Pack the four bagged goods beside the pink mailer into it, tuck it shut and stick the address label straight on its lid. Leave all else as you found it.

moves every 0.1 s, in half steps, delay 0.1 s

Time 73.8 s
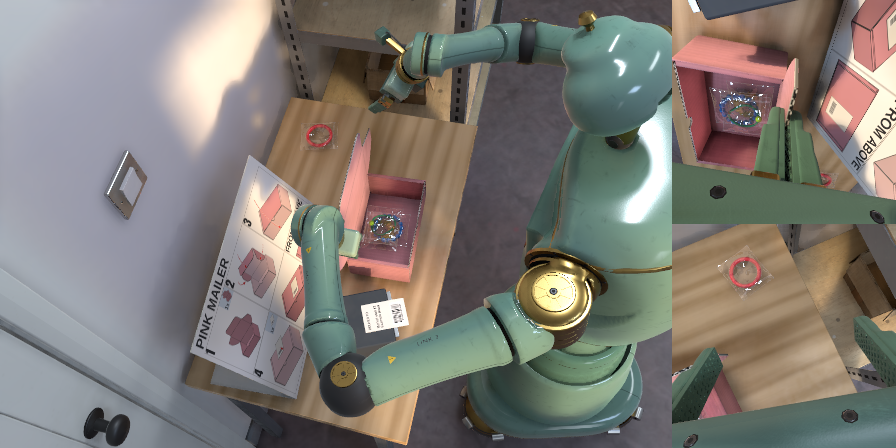C563 R488791477458584535548488587110e564781491 L463811390506597525403499526002e475748307

R405532536490480501500
R409552537491476505500
R414562533494474508500
R414566528494472511500
R425564522495474513500
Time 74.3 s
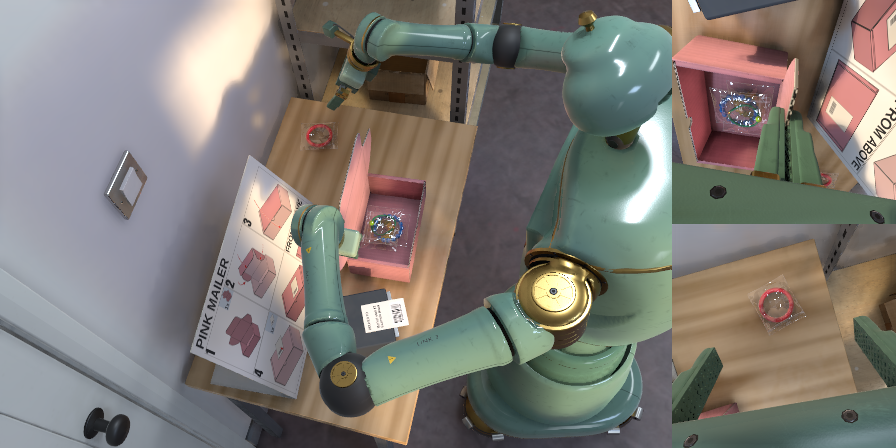C563 R462799485454587519531496595110e554777485 L463811390506597525403499526002e475748307

R443554515497480511500
R464538508500486508500
R486518505
hold
hold
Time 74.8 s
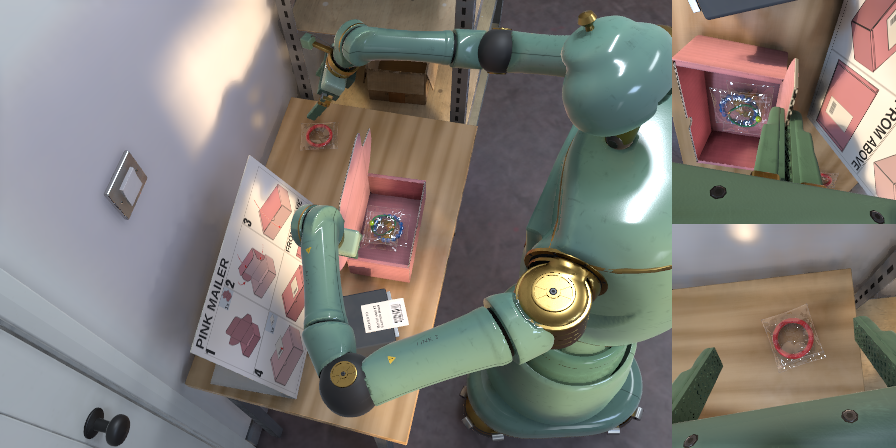C563 R449810488447584508516500599110e549775481 L463811390506597525403499526002e475748307

R501502501
R500504500 L500496500
R500510500e500512503 Le497500500
R501520499e498520507 Le496506498
R501528501e500530511 Le494514497
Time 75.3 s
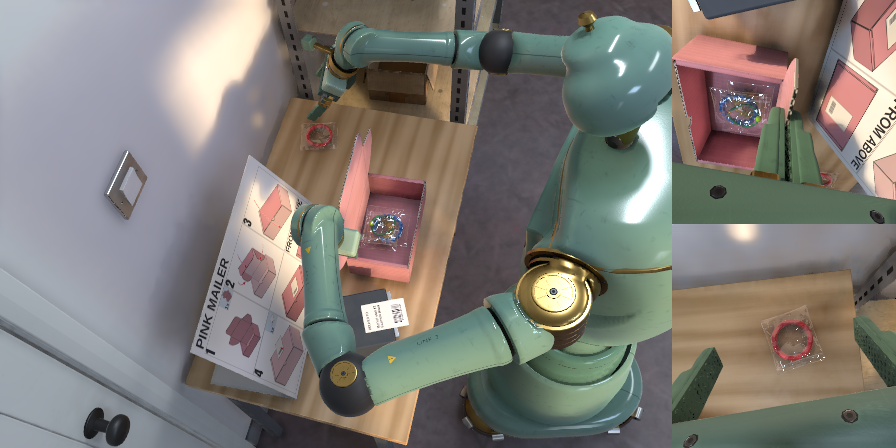C563 R449811488446584509516500599110e550777481 L463810390506597525403499526002e475748307

R501530501e498534513 Le493516495
R501536501e498540515 Le492518497
R500536500500500500500e496542517 Le492520497
R500536500e496542517 Le492522497
R500532500e498536515 Le492522497
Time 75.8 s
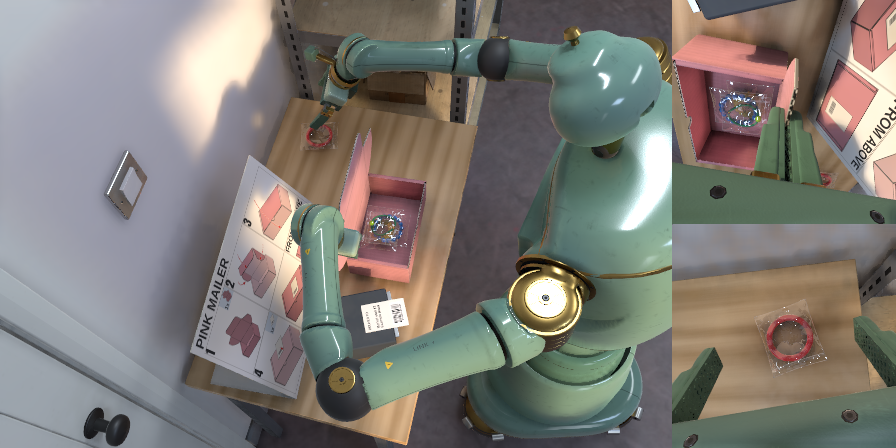C563 R449821488446584509516500599110e550786484 L463811390506597525403499526002e473752306

R501526499e498530515 L501498499e493518498
R501516499e499522514 L501500499e494512500
R501508499e500510511 Le496508501
Re501500507
R503498500
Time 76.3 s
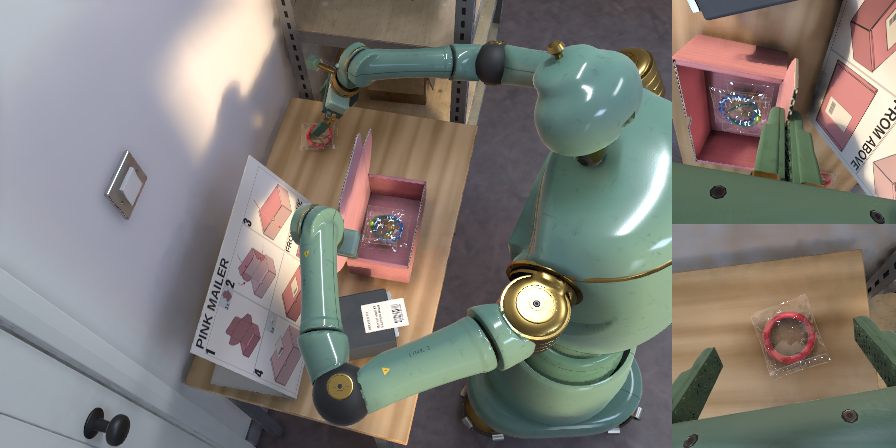C563 R449827488446584509516500599110e550793488 L463811390506597525403499526002e471756305

hold
hold
R492524500
R484546501
R479564501
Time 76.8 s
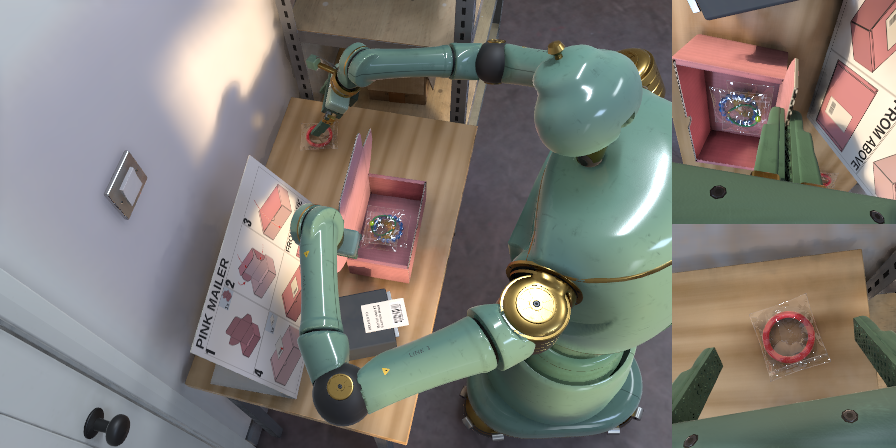C563 R448828488446584508516500599110e549793488 L463811390506597525403499526002e471756305

R477570499501502501500
R479564501
R483552502
R486542502
R490534501
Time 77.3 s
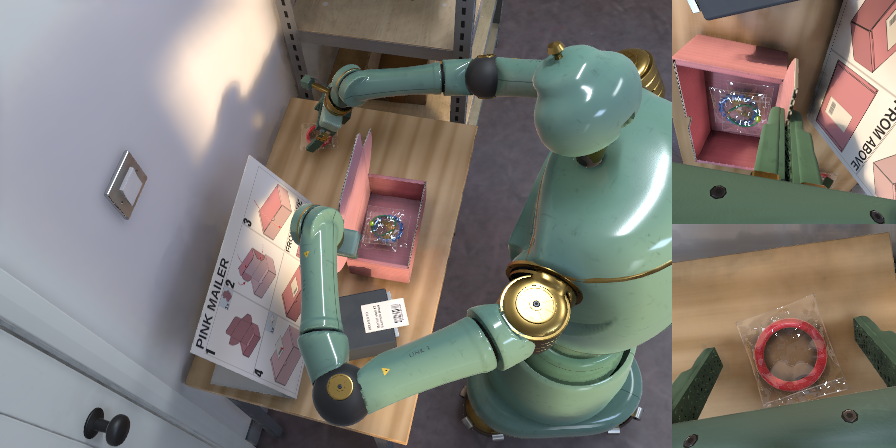C563 R442845488447584509517500599110e544795480 L463811390506597525403499526002e471756305

R493522501
R497512500
R500506500
hold
hold
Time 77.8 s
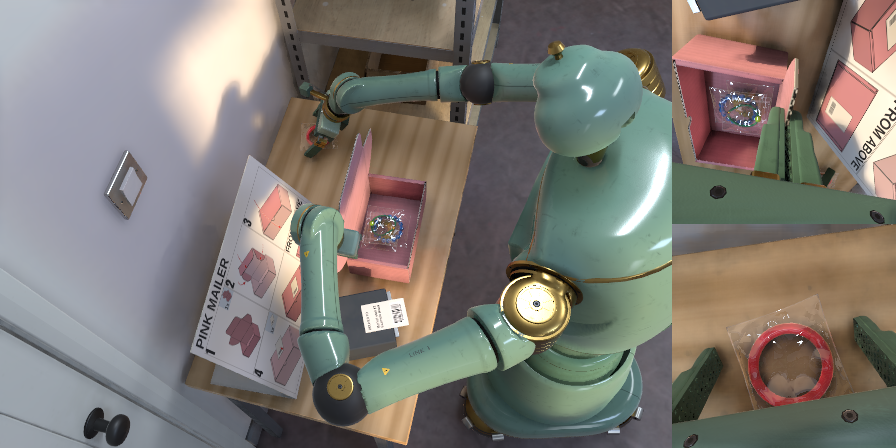C563 R440850489446584509517500599110e542795477 L463811390506597525403499526002e471756305

hold
R501502499500500500460
R501502499500500500460
R503502500501500499460
R501502504501500499460
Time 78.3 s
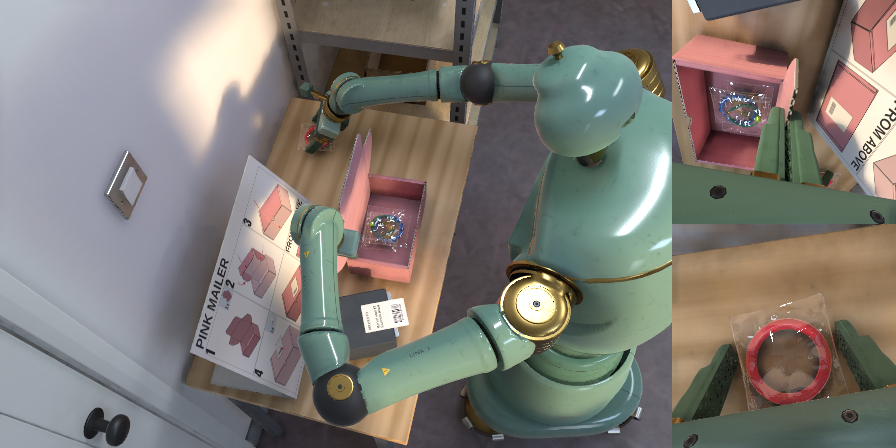C563 R440850488446584508516501599081e542795477 L463811390506597525403499526002e471757305

R501502501501500499490
R501502501501500499490
R501502501501500499490
hold
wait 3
R502478496
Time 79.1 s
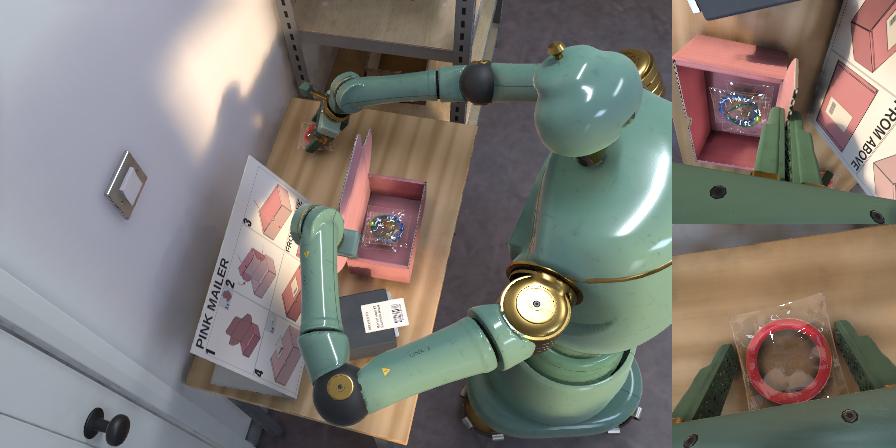C563 R440850488446584508516501599081e542795477 L463811390506597525403499526002e471757305

R500450489
R497420476500502500500
R497406465
R499398455
R502398452500502500500
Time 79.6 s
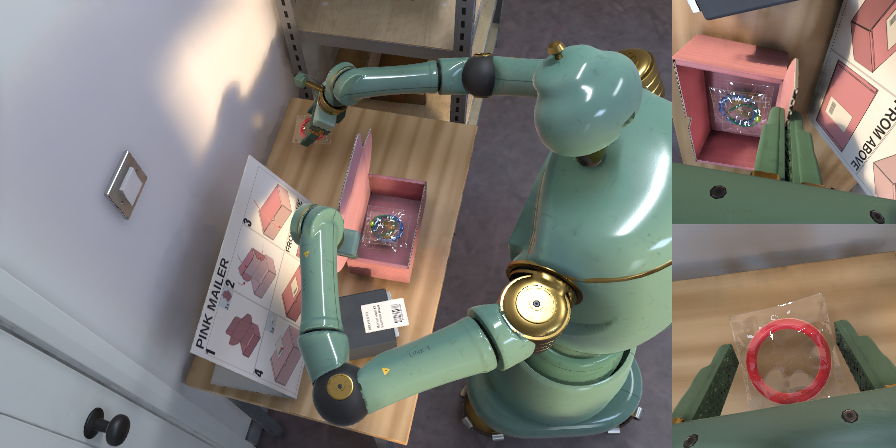C563 R440836484446584509517500599081e542793480 L463811390506597525403499526002e471757305

R508400449
R511400447499502499500
R515402445
R518402446
R525406444500502500500
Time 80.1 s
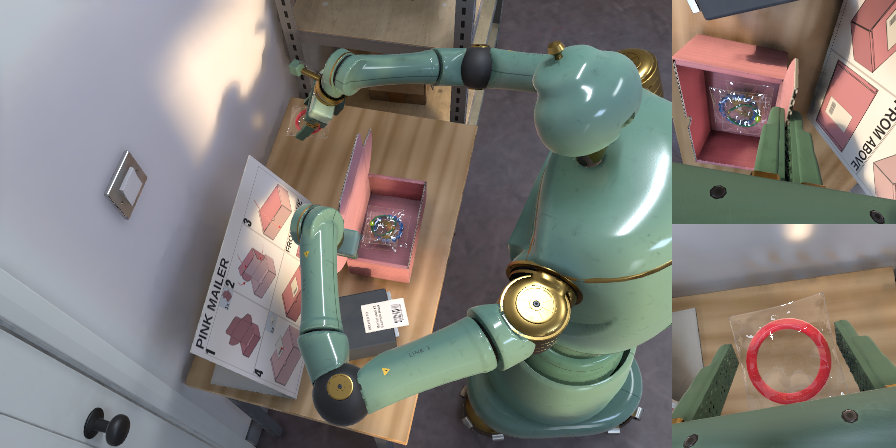C563 R443808470446584510518500598081e540786481 L463811390506597525403499526002e471757305

R531406445
R536408445
R541412444499502499500
R548416440
R554422437
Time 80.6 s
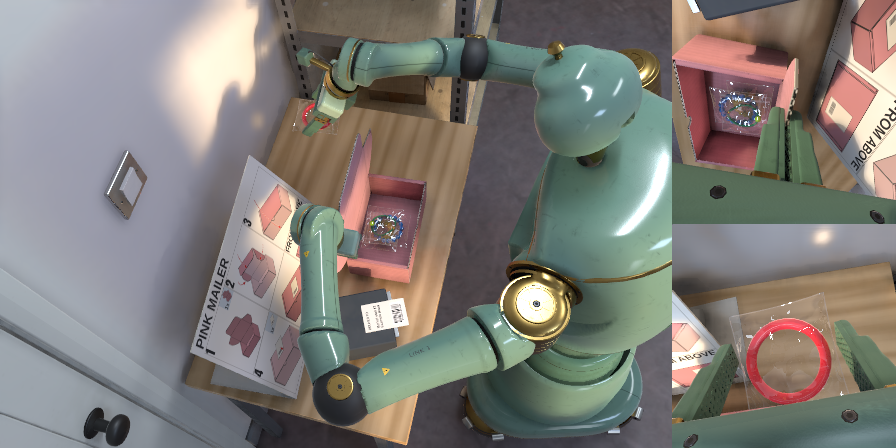C563 R453784455446583511520500598081e536778480 L463811390506597525403499526002e471757305

R559432434
R567442431
R574460427
R575480425500502497500
R574512427
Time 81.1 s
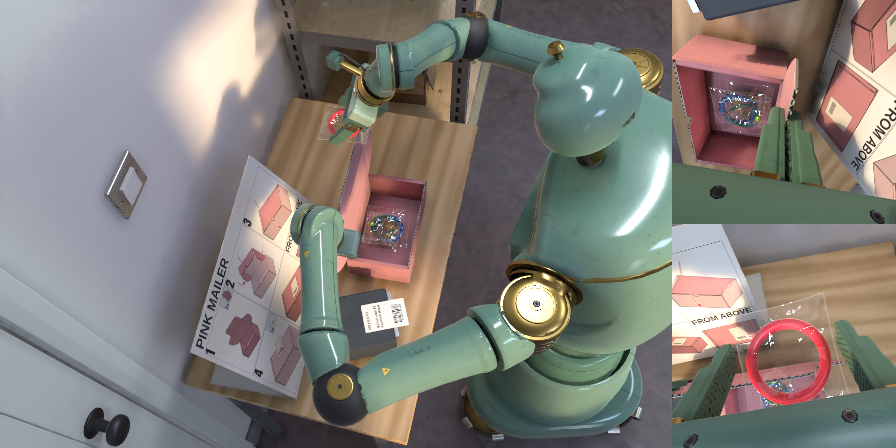C563 R468771439446583511520500598081e534764482 L463811390506597525403499526002e471757305

R568540429
R555568439499500499500
R542586448e495546488
R530600459e497572481
R518604470e502584482
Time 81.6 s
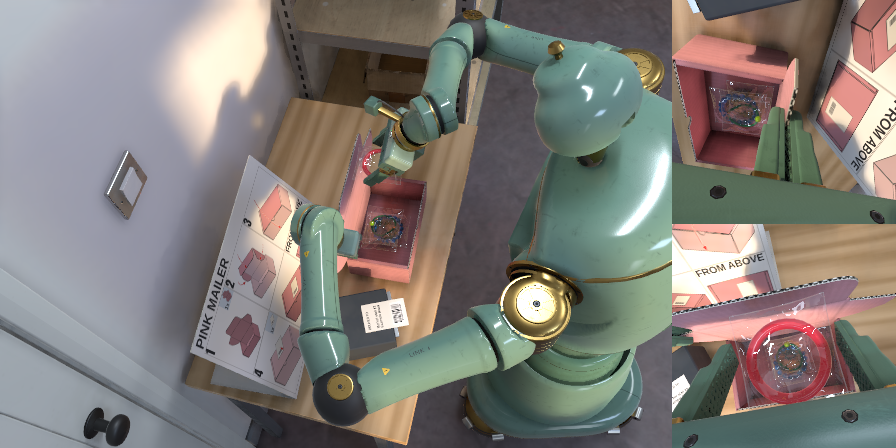C563 R484786422446584512521500598081e534762481 L463811390506597525403499526002e471756305

R509608478e511594482
R502610485e519600482
R495610494e529600484
R490606501e536590489
R490588504e533568491
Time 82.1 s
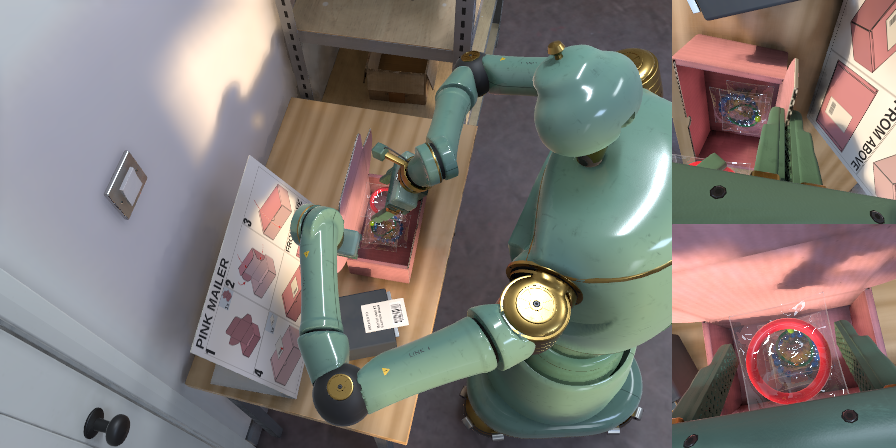C563 R484814418447584512522500598081e537787476 L463811390506597525403499526002e471756305

R491564505
R496534504
hold
R500500500
hold
R500502500
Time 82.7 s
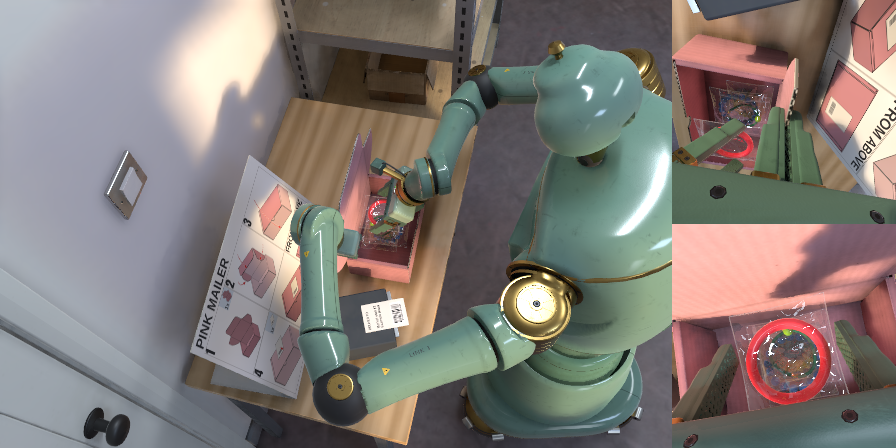C563 R483826418447584511521500598081e543797475 L463811390506597525403499526002e471756305

R499520499500502500500
R496540496
R495546494501502501500
R494538497501502501500
R497532500
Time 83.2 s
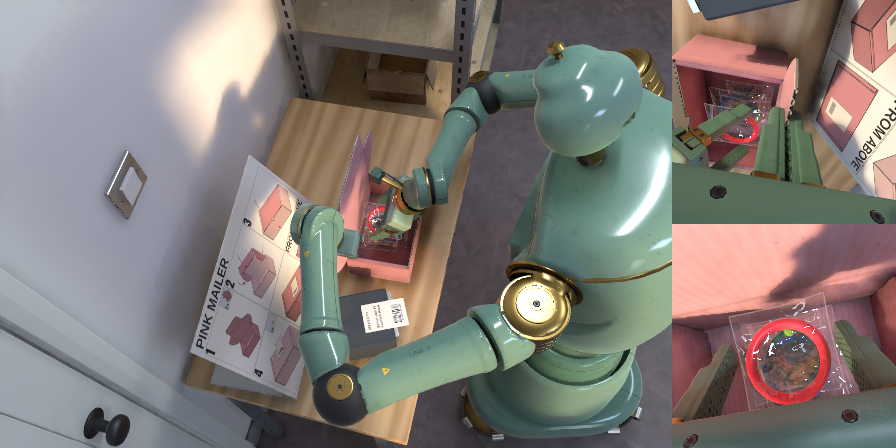C563 R481833418447584513523500597081e544800474 L463811390506597525403499526002e471756305

R499526501
R500516500
hold
hold
R503500500500500500529
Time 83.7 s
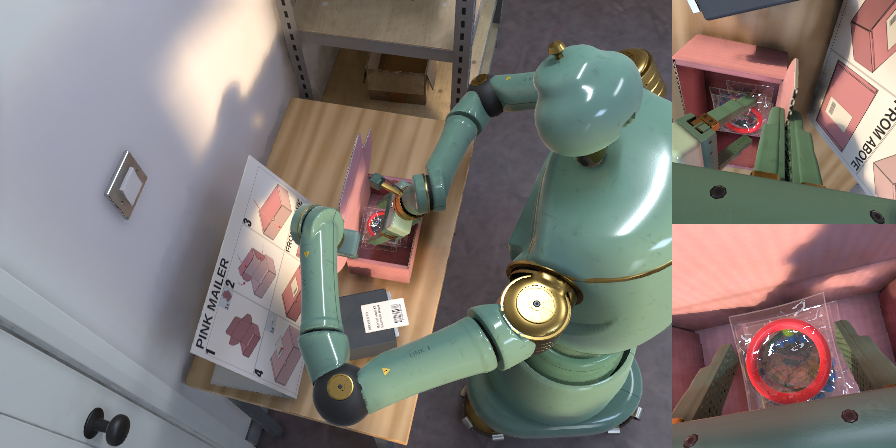C563 R481838418447584513524500597081e545802473 L463811390506597525403499526002e471756305

hold
R500500500
hold
R503486500
R509464498
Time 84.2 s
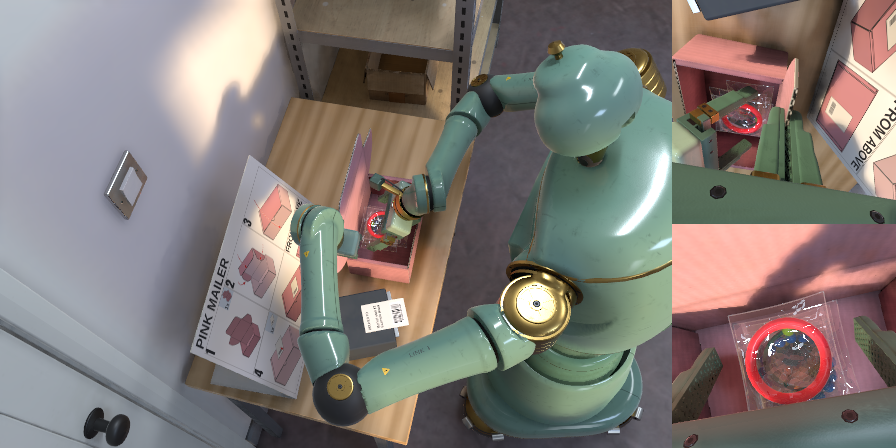C563 R481839418447584513524500597110e545802473 L463811390506597525403499526002e471756305

R510452496
R510454496
R507466499
R504484499
hold
